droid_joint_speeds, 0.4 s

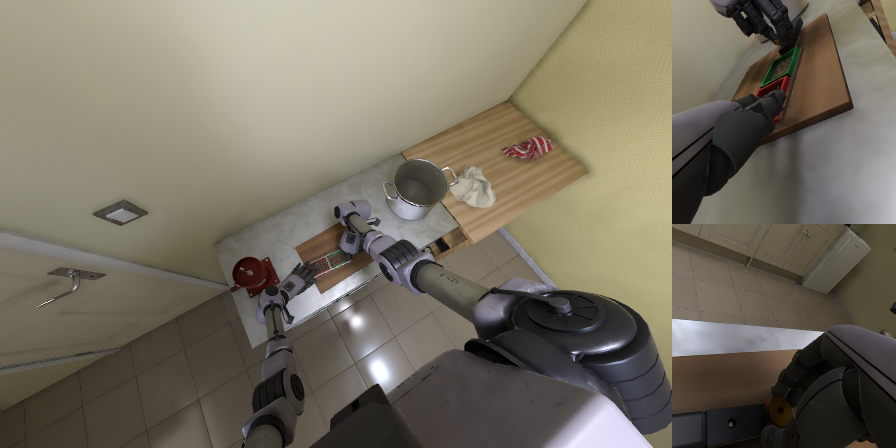R joints 26 1 35 27 -88 -141, 380 -221 50, 1 1 -100, -68 73 0, 26, tips 15 27 124, 22 66 125, 5 68 125, -11 40 66, -27 37 59. L joints 9 -9 47 48 -47 -99, 374 44 -8, 7 -14 -99, -37 92 -15, 29, tips 55 -104 74, 30 -143 97, 5 -153 102, -20 -144 97, -44 -120 88. Torso joints 778. Base. Head -32 69. Camera 208 -30 1006, 31 -19 -93, -53 -85 0

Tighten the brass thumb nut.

[0.00, -0.01, -0.01, -0.03, -0.01, -0.06, 0.98, 0.001, 0.027, -0.007, -0.002, -0.011, -0.002, 0.000, -0.014, -0.004, 0.000, 0.000, -0.002, 0.000, 0.002, -0.003, 0.00, 0.00, 0.00, 0.00, 0.00, 0.00, 0.85, 0.000, 0.000, 0.000, 0.000, 0.000, 0.000, 0.000, 0.000, 0.000, 0.000, 0.000, 0.000, 0.000, 0.000, 0.000, 0.000, 0.000, 0.000, 0.000, 0.00, 0.00]
